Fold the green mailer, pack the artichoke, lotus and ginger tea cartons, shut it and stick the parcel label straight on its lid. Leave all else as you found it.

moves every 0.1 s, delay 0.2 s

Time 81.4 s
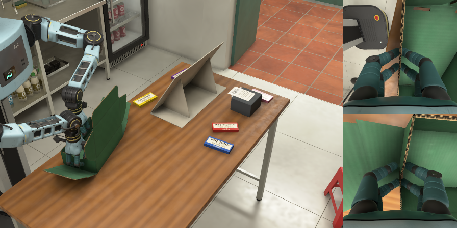C537 R400786547501600500527499596004t519493628i519514628m481508625r481494623e346708498 L393786590500600500596500471000t519507631i519495629m481493630r481505630e406708662

Rt500511495i500486494
Rt500515492i500486493
hold
Rt500507496
Rt500509494
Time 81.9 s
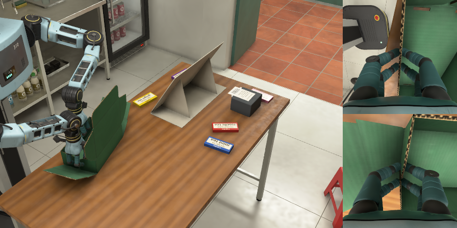C537 R400786547501600500527499596000t519499628i519512628m481508625r481494623e346708498 L393786590500600500596500471000t519507631i519495629m481493630r481505630e406708662

Rt500512492
Rt500516489
Rt500518487 Lt500481490i500530478m500533475r500470479
Rt500521485 L501504500t500493497i500512494m500513493r500489494
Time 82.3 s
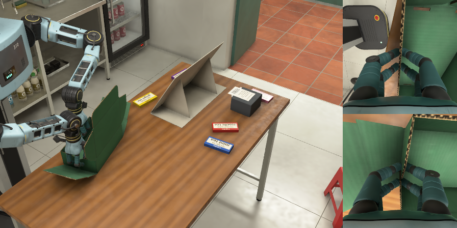C537 R400786547501600500527499596000t519499627i519512628m481508625r481494623e346708498 L393786590500600500596500471000t519507631i519495629m481493630r481505630e406708662

L501502500t500501500i500499500m500499500r500501500
L501501500t500503500i500497500m500497500r500503500
L501498500500499500500t500505500i500496500m500496500r500505500
L500487500t500518499i500482500m500483500r500519500
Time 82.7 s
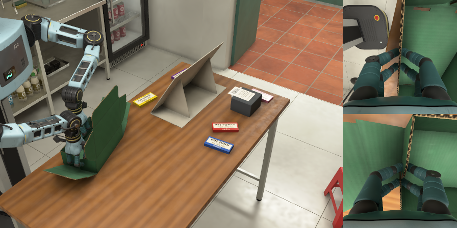C537 R400786547501600500527499596000t519502626i519515628m481508625r481494623e346708498 L393786590500600500596500471000t519508631i519492630m481491630r481507630e406708662

L500473501t500529499i500469500m500467499r500530500
L501461503500502499500t500525500i500474501m500474500r500527501
L504456506499504499500t500514500m500485500r500517500e505474512
L509463513497510497500e503478520
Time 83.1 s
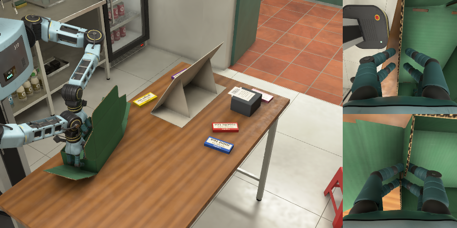C537 R401786547501600501527499596000t519503626i519516628m481508625r481494623e346708498 L394780590500600500596499472040t519529631i519473631m481471631r481526631e407705664

L514475519495515496500e501481531
L517486525494519495500e498487539
L519490527494521494500e495489541
L520492528494522494500e492492544
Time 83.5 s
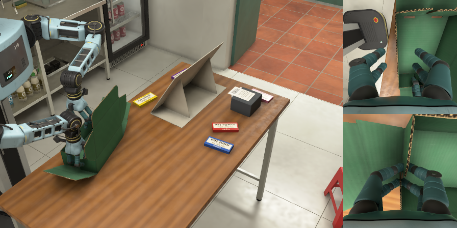C537 R401786547501600501527499596000t519503625i519516628m481508625r481494623e346708498 L397768595504600495591494460059t519538631i519462631m481462631r481538631e408698673

L520492528494522494500
L520493528494522494500
L520493528493521493500
L519494528493521493500
